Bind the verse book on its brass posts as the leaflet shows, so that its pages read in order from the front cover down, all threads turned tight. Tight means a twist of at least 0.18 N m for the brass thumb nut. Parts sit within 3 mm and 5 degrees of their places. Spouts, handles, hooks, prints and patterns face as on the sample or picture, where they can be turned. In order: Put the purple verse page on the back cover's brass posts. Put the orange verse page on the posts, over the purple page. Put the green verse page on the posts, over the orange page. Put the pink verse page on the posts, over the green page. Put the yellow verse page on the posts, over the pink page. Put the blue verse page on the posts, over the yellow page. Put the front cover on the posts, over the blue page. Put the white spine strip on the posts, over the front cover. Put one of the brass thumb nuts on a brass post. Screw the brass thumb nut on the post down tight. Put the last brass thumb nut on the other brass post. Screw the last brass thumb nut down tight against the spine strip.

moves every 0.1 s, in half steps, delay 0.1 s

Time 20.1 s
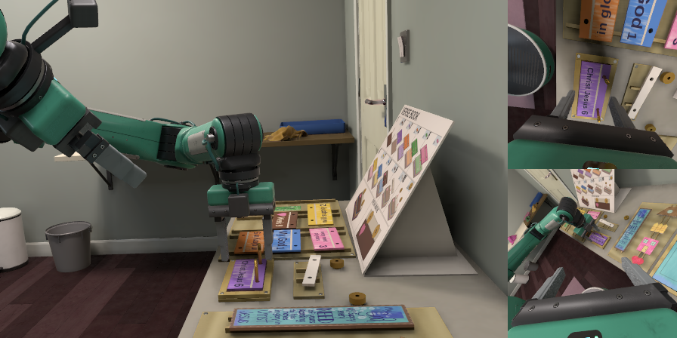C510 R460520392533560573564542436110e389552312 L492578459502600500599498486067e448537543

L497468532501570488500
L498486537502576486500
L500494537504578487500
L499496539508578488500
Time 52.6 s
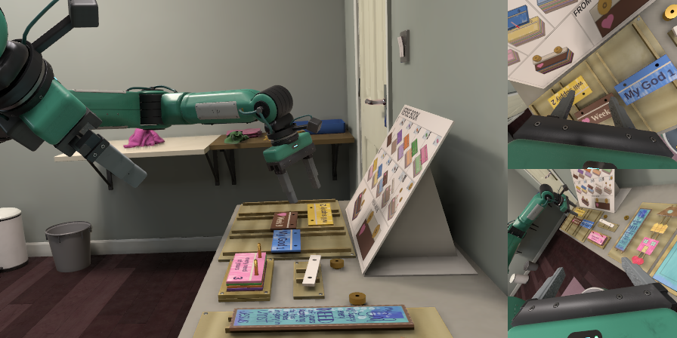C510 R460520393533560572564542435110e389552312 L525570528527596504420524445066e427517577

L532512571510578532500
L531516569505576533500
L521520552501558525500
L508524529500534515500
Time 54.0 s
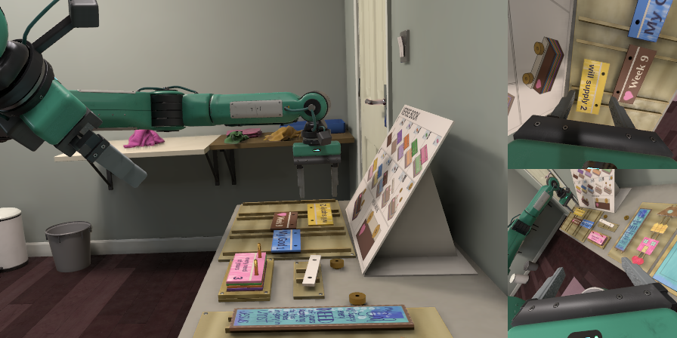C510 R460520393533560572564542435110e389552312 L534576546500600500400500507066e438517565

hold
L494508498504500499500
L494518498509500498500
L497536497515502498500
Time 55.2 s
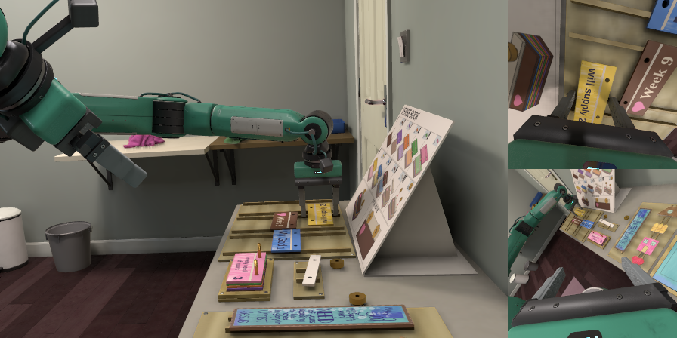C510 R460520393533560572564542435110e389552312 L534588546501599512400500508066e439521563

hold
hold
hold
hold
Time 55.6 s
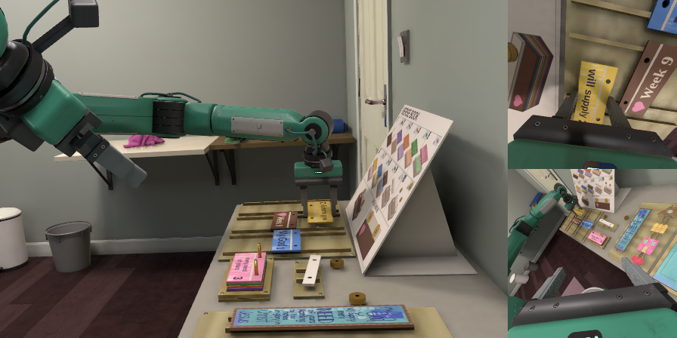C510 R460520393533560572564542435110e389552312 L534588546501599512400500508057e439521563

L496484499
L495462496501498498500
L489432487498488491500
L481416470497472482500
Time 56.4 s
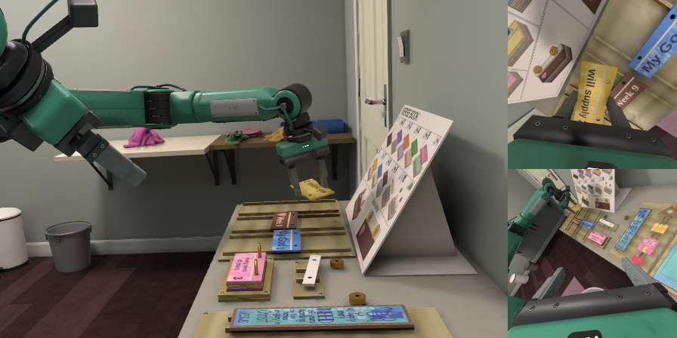C510 R460520393533560572564542435110e389552312 L527570532522597508412523460057e430516575

L462492421471424471500
L460494422467424476500e509512490
L460496422465426484500
L461496423465426490500
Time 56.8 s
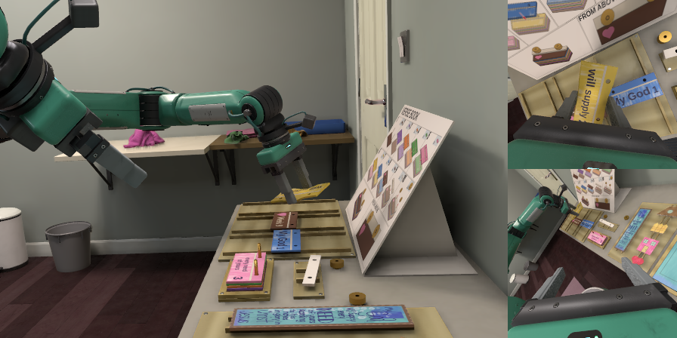C510 R460520393533560572564542435110e389552312 L520568517535594504446524419057e426517578

L461498423466426497500
L460500422465426500500
L460500422465426500500
L460502422464426502500
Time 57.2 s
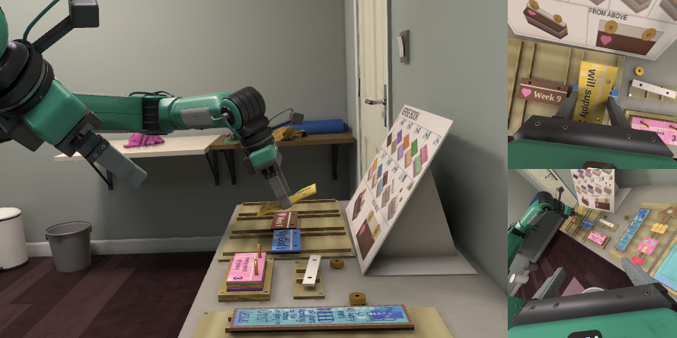C510 R460520392533560572564542435110e389552312 L512568501536593500498501400057e429520575

L461504423467426507500
L461506423468424512500
L460506420472424517500e552524432
L460508422475424522500
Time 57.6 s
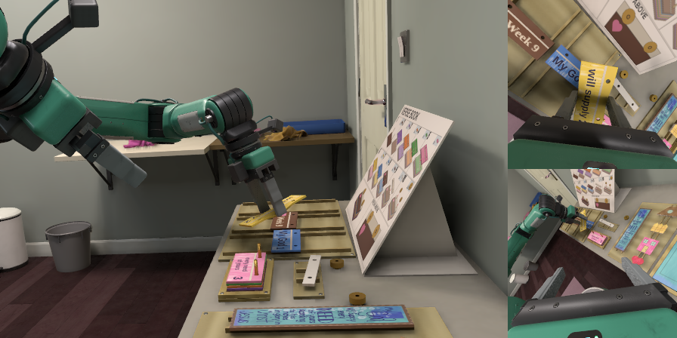C510 R460520392533560572564542435110e389552312 L504569484532595497551480416057e435525568

L461508423480422526500
L460512422486422529500
L461514425491422531500
L464518430496428530500
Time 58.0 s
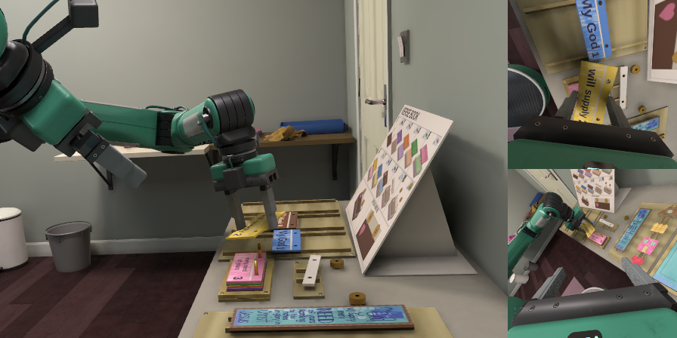C510 R460520392533560572564542435110e389552312 L495571466511599498594489468057e446531550

L474526451500450523500
L484528475501472513500
L492518492501488504500
L496506499500496500500
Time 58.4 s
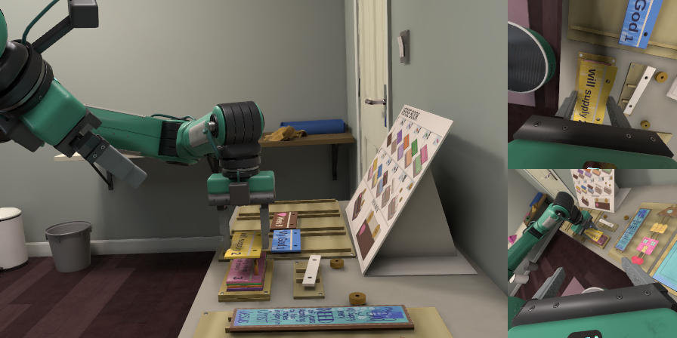C510 R460520392533560572564542436110e389552312 L492576459500600500600500493057e449534543

hold
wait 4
L498502501
hold
hold
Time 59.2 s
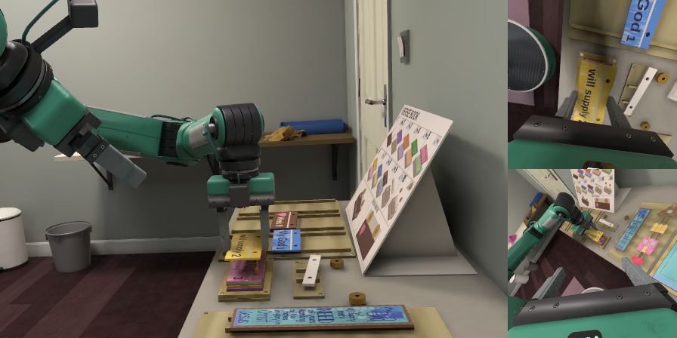C510 R460520392533560572564542435110e389552312 L492576459500600500600500493057e449535543

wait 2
L498504499
L498510499
L496514499
L496518501
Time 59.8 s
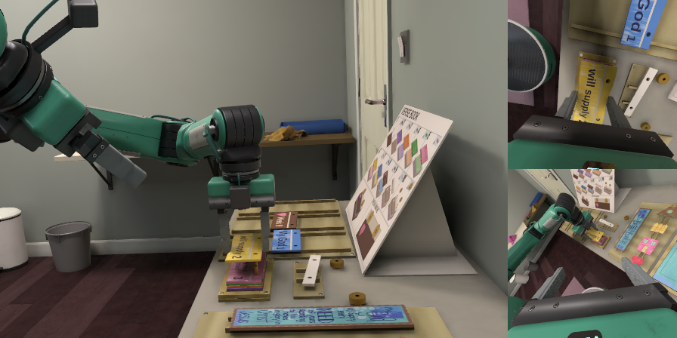C510 R460520392533560572564542435110e389552312 L492577459500600500600500493057e449535543

L498522501
L498524501
L498522499
L498514499
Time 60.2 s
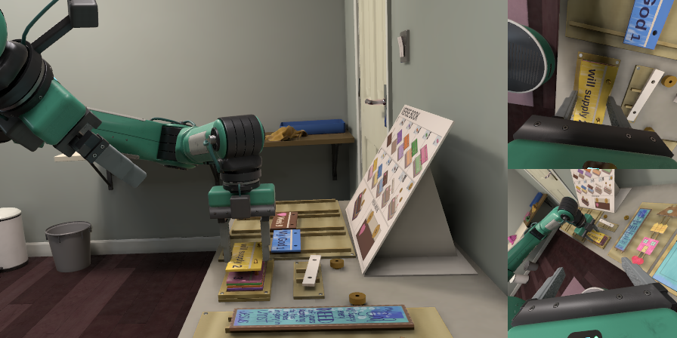C510 R460520392533560572564542435110e389552312 L492581459500600500600500493057e448537543

hold
hold
hold
L498500501500500500510
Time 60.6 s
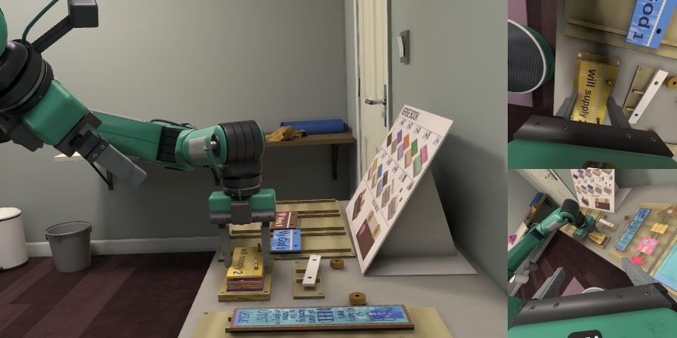C510 R460520392533560572564542435110e389552312 L492583459500600500600500493057e448538543

hold
hold
hold
L496492499
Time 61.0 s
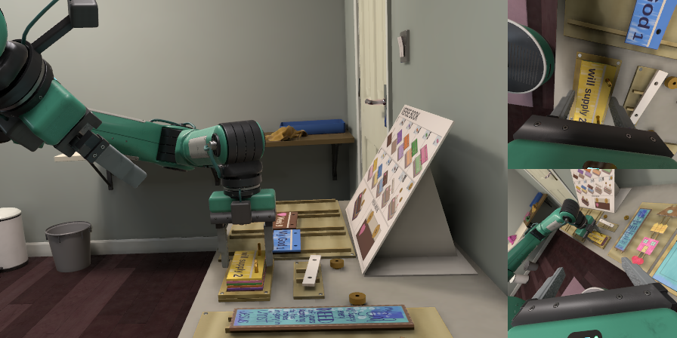C510 R460520392533560572564542435110e389552312 L492583459500600500600500493067e448538543

L496480499
L502462507499500496500
L508444523497500489500
L518444547495500480500
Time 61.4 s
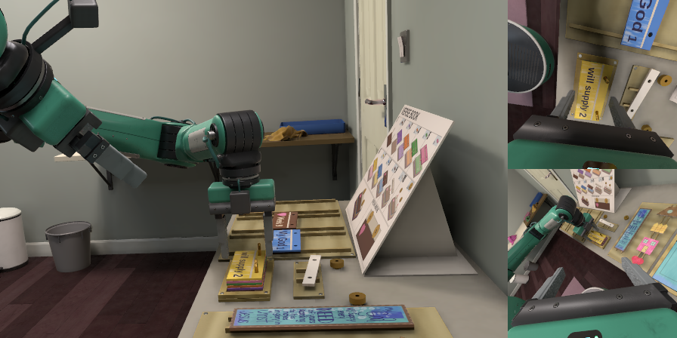C510 R460520392533560573564542436110e389552312 L493577460502600500600498493067e448536543

L530464571493500473500
L538484587495500474500
L539494592499500481500e472490548
L539500592504500495500e484488529
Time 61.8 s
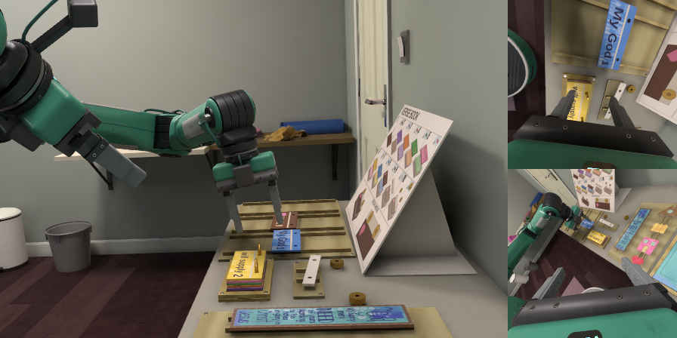C510 R460520393533560572564542435110e389552312 L501570478521598496597479493067e439531560

L539504590506498510500e498490506
L538510586504498522500
L536516581502500530500
L526522561503500526500
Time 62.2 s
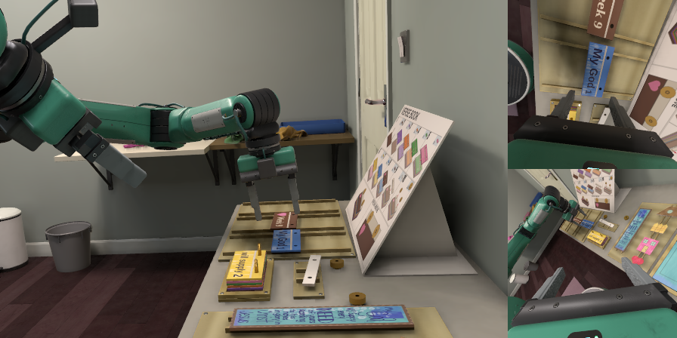C510 R460520392533560572564542435110e389552312 L510572496507600499600493493067e437528564

L512526532502500515500
L501522511
hold
L498502499
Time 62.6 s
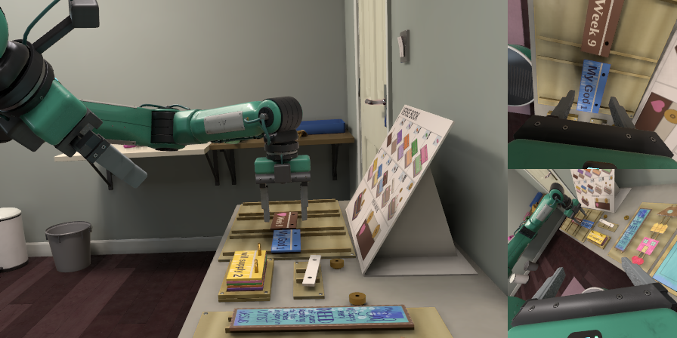C510 R460520392533560572564542435110e389552312 L511576501500600500600500493067e437529563

L499500498500500500500
hold
L496500499
hold
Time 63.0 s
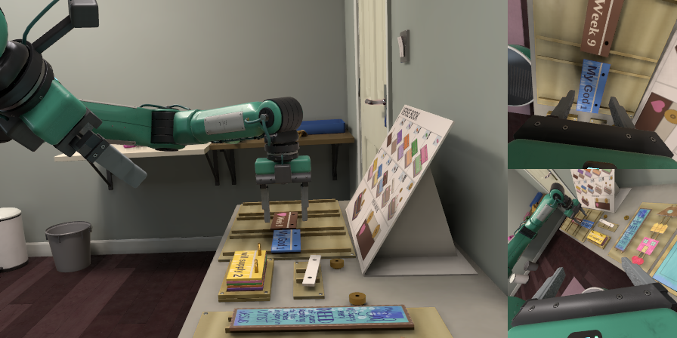C510 R460520392533560572564542435110e389552312 L512576501500600500600500493067e438529563

L496502501
L498510499
L498522499
L496536499
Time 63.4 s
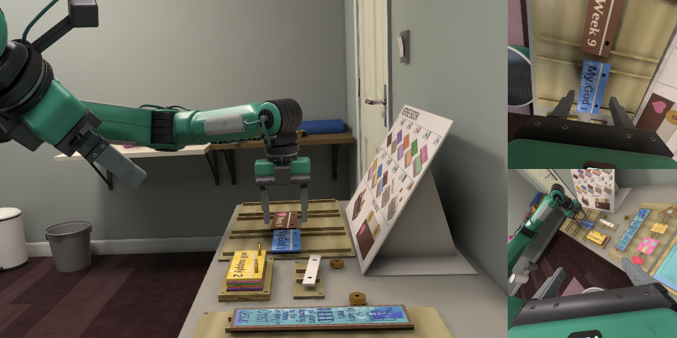C510 R460520392533560572564542435110e389552312 L512578501500600500600500493067e438529563

L494546498
L496542499500502500500
L498528499
L498514499
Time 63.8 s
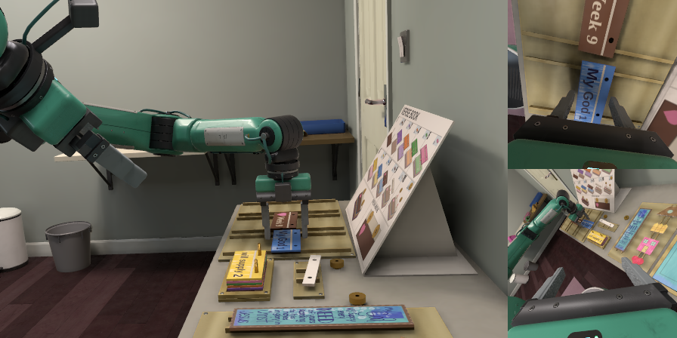C510 R460520392533560572564542435110e389552312 L511587501500600500600500492067e437532563

L498506499
hold
hold
L496500499500500500489
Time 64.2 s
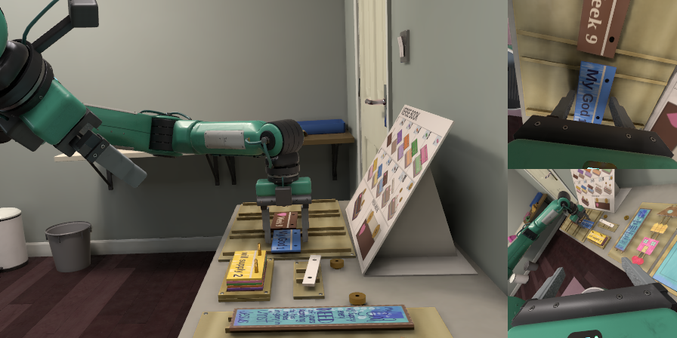C510 R460520392533560572564542435110e389552312 L511588501500600500600500492067e437533563

hold
hold
hold
hold
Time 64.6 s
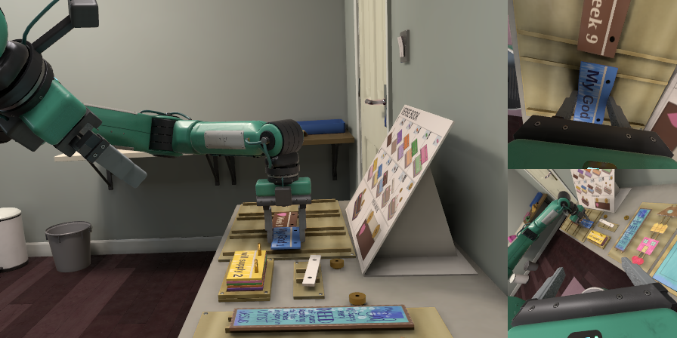C510 R460520392533560572564542435110e389552312 L511588500500600500600500492056e437533563

hold
L498486499
L496468499501500498500
L494440492500500494500
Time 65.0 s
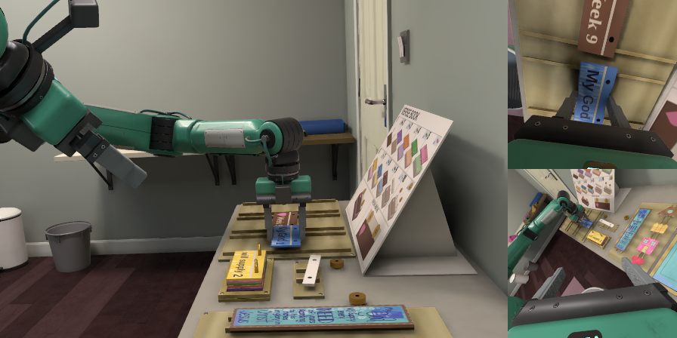C510 R460520392533560572564542435110e389552312 L511586500500600500600500492056e437532563

L487424480499500489500
L476434454497498481500
L463458425497498472500
L457478409497500474500
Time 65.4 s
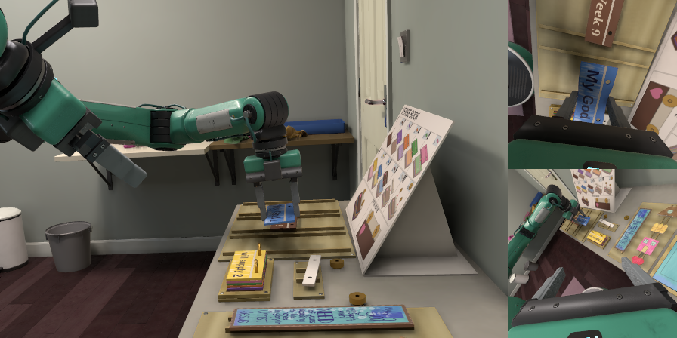C510 R460520393533560572564542435110e389552312 L508572494511599499599489493056e437529564

L456492405494502484500
L454502404496500501500
L454508406498500514500e550518417
L456512411503500526500e554514405
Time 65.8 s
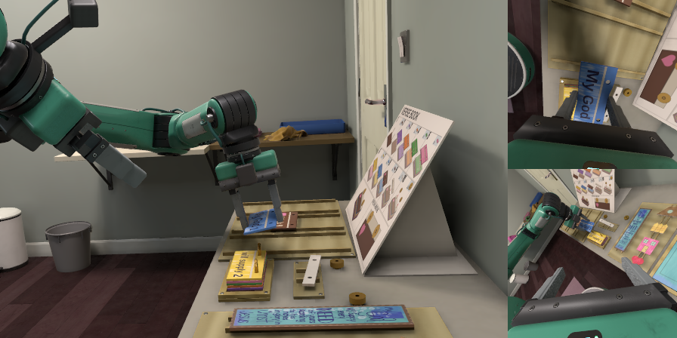C510 R460520392533560572564542435110e389552312 L498571471516599496598483493056e443532555

L460518422506500531500e551516398
L473524447504500522500e535518420
L486528475503500511500
L493518496
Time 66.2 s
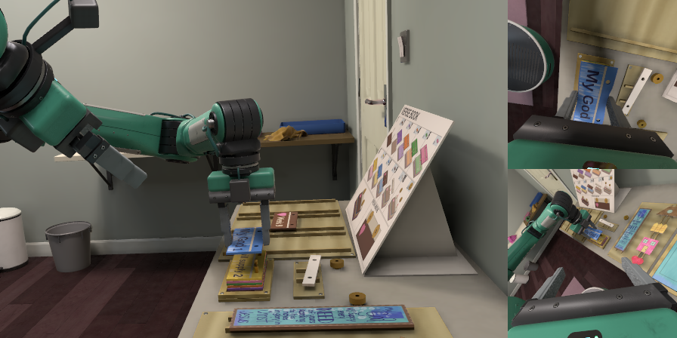C510 R460520392533560573564542436110e389552312 L492575459501600500600499493056e448533544

L496506501
hold
hold
L498502499
L498506499
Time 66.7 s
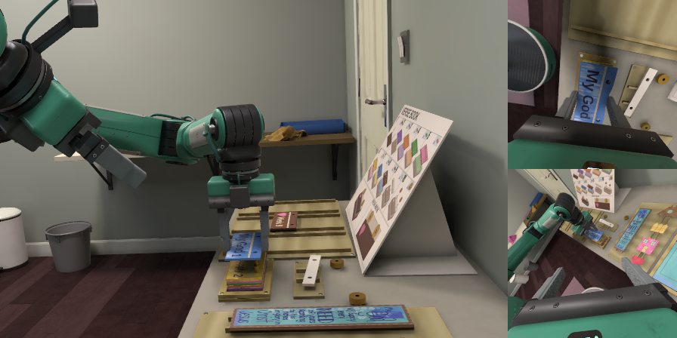C510 R460520392533560572564542435110e389552312 L492576459500600500600500493056e449534543

L498508501
L498512501
L498514499
L496516499
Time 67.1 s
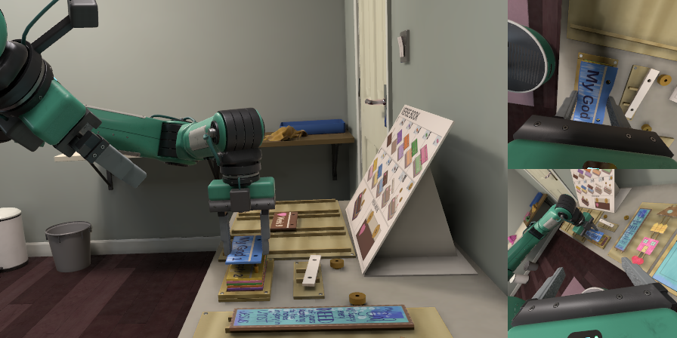C510 R460520392533560572564542435110e389552312 L492579459500600500600500493056e448535543

L496518499
L498518501
L498512501
hold
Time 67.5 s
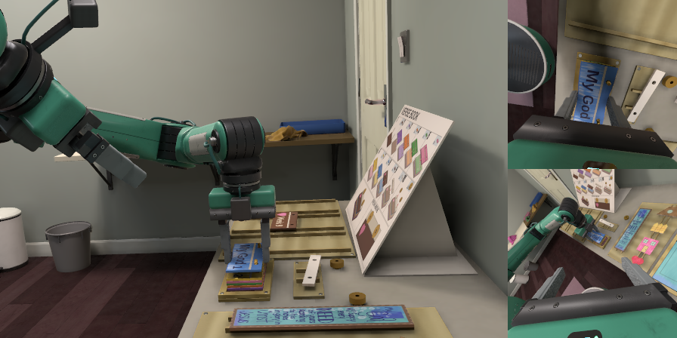C510 R460520392533560572564542435110e389552312 L492582459500600500600500493056e448536543

hold
hold
L498500499500502500511
hold
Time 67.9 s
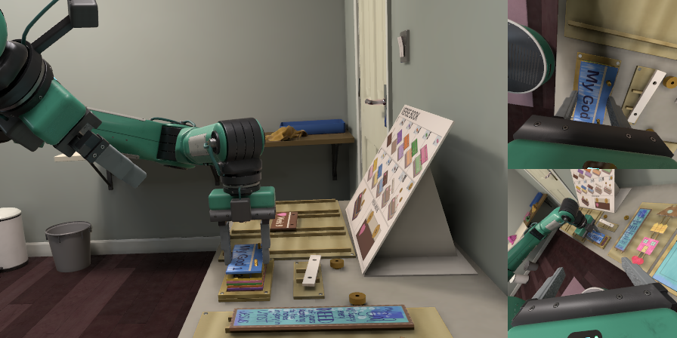C510 R460520392533560572564542435110e389552312 L492582459500600500600500493058e448537543

L498500499500500500500
hold
L498492501
L496476501
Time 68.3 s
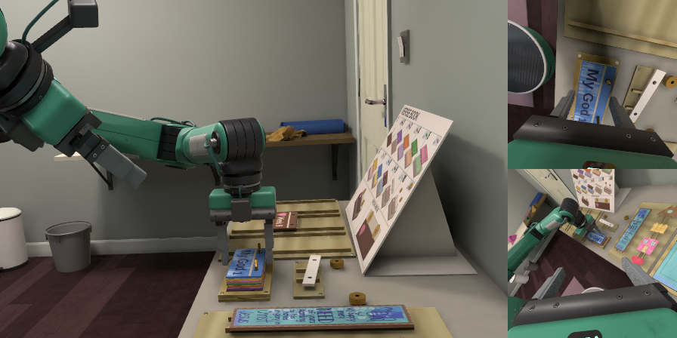C510 R460520392533560572564542436110e389552312 L492582459500600500600500493067e448537543

L500458515498500493500
L508448544495500482500
L516454575493500473500
L523470596495500465500
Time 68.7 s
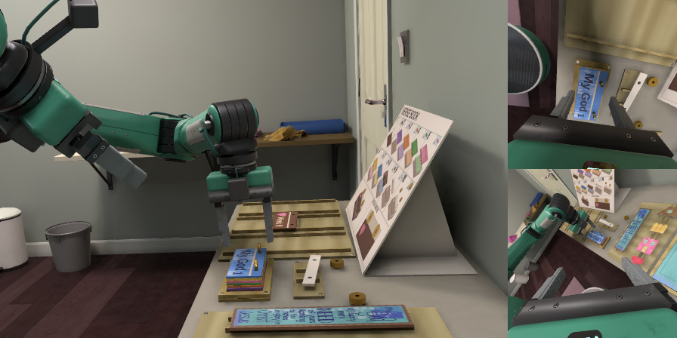C510 R460520392533560573564542436110e389552312 L494572467512599497599488493067e444532553

L525484605497500466500
L526490609502502469500
L526494609504500478500
L526496607506500487500
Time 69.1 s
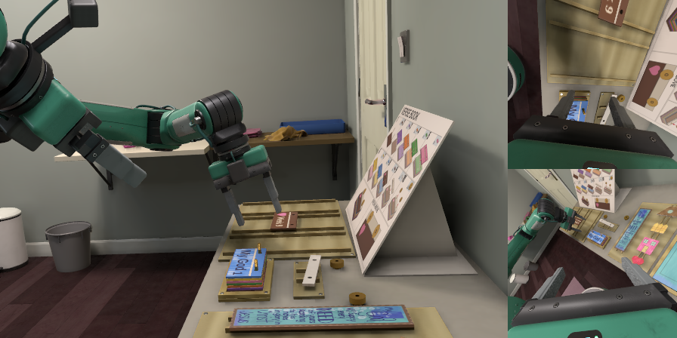C510 R460520392533560572564542436110e389552312 L499569487532595497594468492067e434529568

L526500607507500498500e475484528
L524504606508500508500
L526506609507500519500
L524508606503500526500
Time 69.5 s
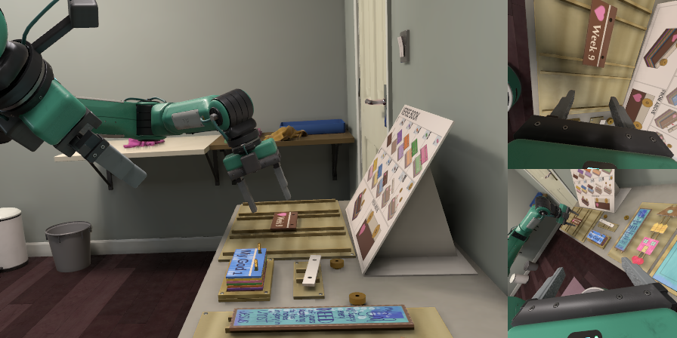C510 R460520392533560572564542435110e389553312 L505570510530595501595470490067e423524579

L523512604500500531500
L522516600498500537500
L516522577497500532500
L508526544497500518500
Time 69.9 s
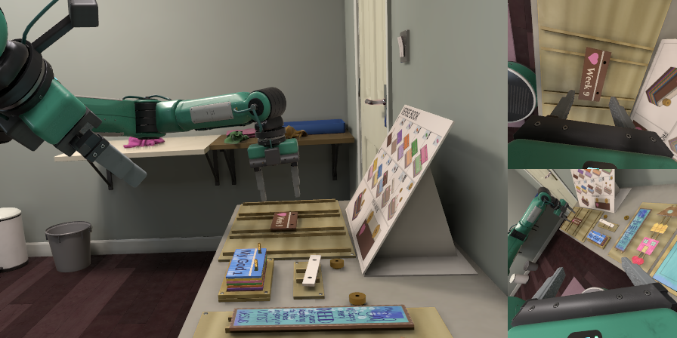C510 R460520393533560572564542435110e389552312 L511573534504600500599496490067e423523579

L501522517500500508500
L498510506
hold
L498500499501500498500
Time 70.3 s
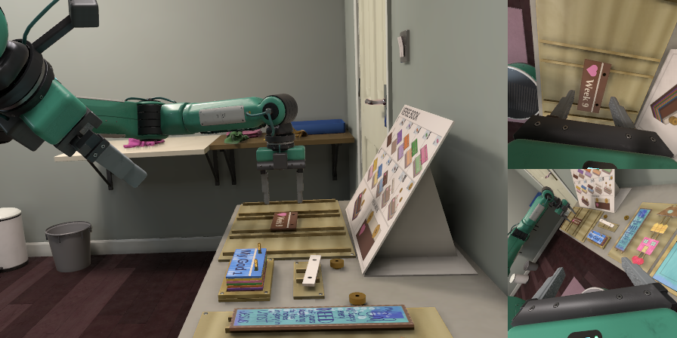C510 R460520393533560572564542435110e389552312 L512576537500600500599500490067e424524578

hold
L496504499
L497514497
L498528499500502500500
L498544499
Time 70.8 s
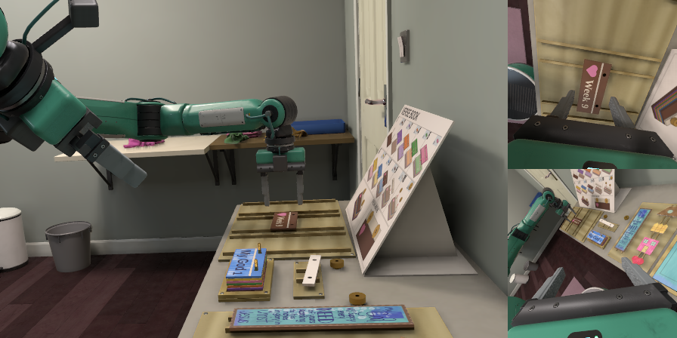C510 R460520393533560572564542435110e389552312 L512579537500600500599500489067e424525578

L498546499
L498536499
L496520499
L497510497
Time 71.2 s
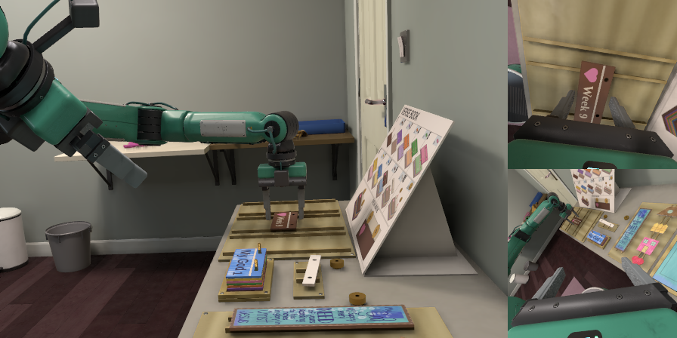C510 R460520393533560572564542435110e389552312 L512587537500600500599500489067e424527578

hold
hold
L498500501501500498487
hold
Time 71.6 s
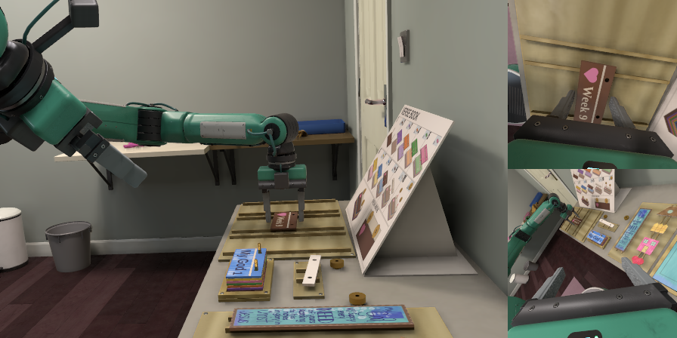C510 R460520393533560572564542435110e389552312 L512587537500600500599500489064e424528578

L496500499500500500500
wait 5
L496498499
hold
hold
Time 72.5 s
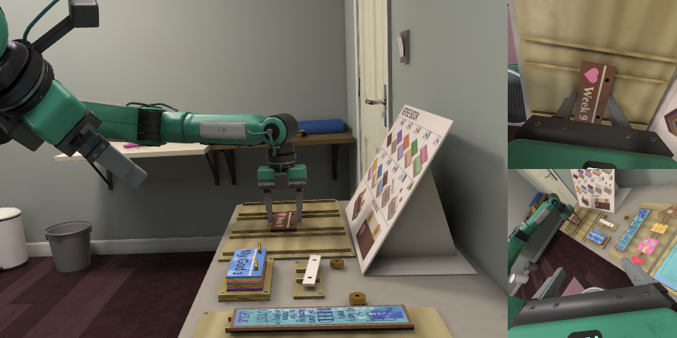C510 R460520393533560572564542435110e389552312 L512587537500600500599500489058e424527578

hold
L496486499
L497466497
L494438490501500496500
L491420479503500490500
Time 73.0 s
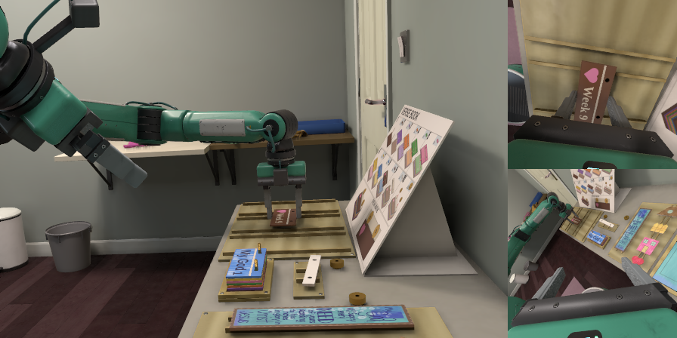C510 R460520393533560572564542435110e389552312 L512582536501600500599499489058e424525579

L485428450503500480500
L478450423502498469500e513494489
L473472405501498465500
L472484399499498466500
